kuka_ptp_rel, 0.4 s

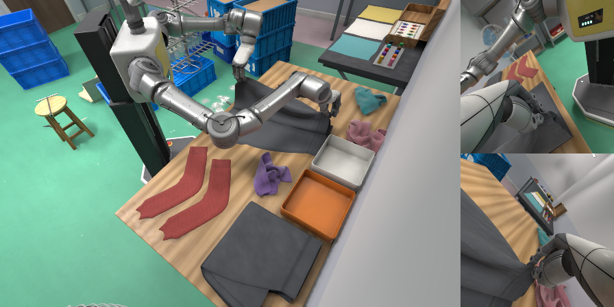R joints 59 57 -43 82 76 -56 -17, 812 -340 906, 25 -9 -96, 70 71 12, 0, tips 19 50 132, 32 59 136, 6 61 137, -11 52 131. L joints 77 25 -46 110 103 -89 -27, 472 -91 966, 6 8 -100, 59 80 10, 0, tips 19 -51 132, 27 -62 137, 7 -60 136, -11 -53 132. Torso joints 603. Base. Camera 381 -1057 1601, 0 63 -78, 99 -9 -7

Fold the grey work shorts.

R: PTP_REL {A1 -7.12, A2 3.83, A3 2.54, A4 5.90, A5 -1.39, A6 7.10, A7 -1.56}
R: SET_thumb({thumb_x 0.0, thumb_y 0.9, thumb_z -0.8})
L: PTP_REL {A1 1.48, A2 -5.04, A3 -5.82, A4 1.48, A5 -5.61, A6 0.70, A7 4.05}
